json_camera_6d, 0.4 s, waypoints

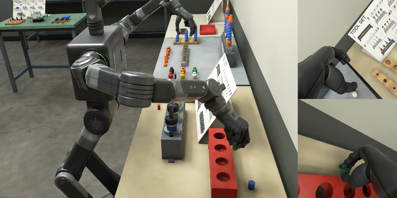R 310 157 1135, 7 89 46, 86 17 -47, 11, tips 15 32 124, 23 55 125, 7 59 125, -10 43 56, -22 42 51. L 195 -356 1717, 7 88 46, -88 -17 44, 57, tips 15 -11 124, 24 -83 126, 6 -83 125, -10 -40 66, -22 -40 59. Base. Camera 832, -7 -88 -46
{"right": {"position": [0.310, 0.157, 1.135], "rotation": [0.498, -0.427, 0.755, 0.865, 0.175, -0.471], "gripper": 0.011, "thumb": [0.015, 0.032, 0.124], "index": [0.023, 0.055, 0.125], "middle": [0.007, 0.059, 0.125], "ring": [-0.010, 0.043, 0.056], "little": [-0.022, 0.042, 0.051]}, "left": {"position": [0.195, -0.356, 1.717], "rotation": [-0.468, 0.436, -0.769, -0.881, -0.166, 0.442], "gripper": 0.057, "thumb": [0.015, -0.011, 0.124], "index": [0.024, -0.083, 0.126], "middle": [0.006, -0.083, 0.125], "ring": [-0.010, -0.040, 0.066], "little": [-0.022, -0.040, 0.059]}, "base": [0.000, 0.000, 0.000]}

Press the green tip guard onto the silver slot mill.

{"right": {"position": [0.219, 0.054, 1.214], "rotation": [0.613, -0.396, 0.684, 0.788, 0.236, -0.569], "gripper": 0.000, "thumb": [0.016, 0.044, 0.120], "index": [0.022, 0.048, 0.122], "middle": [0.006, 0.053, 0.122], "ring": [-0.011, 0.043, 0.056], "little": [-0.021, 0.041, 0.051]}, "left": {"position": [0.195, -0.356, 1.717], "rotation": [-0.468, 0.436, -0.769, -0.881, -0.166, 0.442], "gripper": 0.057, "thumb": [0.015, -0.011, 0.124], "index": [0.024, -0.083, 0.126], "middle": [0.006, -0.083, 0.125], "ring": [-0.010, -0.040, 0.066], "little": [-0.022, -0.040, 0.059]}, "base": [0.000, 0.000, 0.000]}
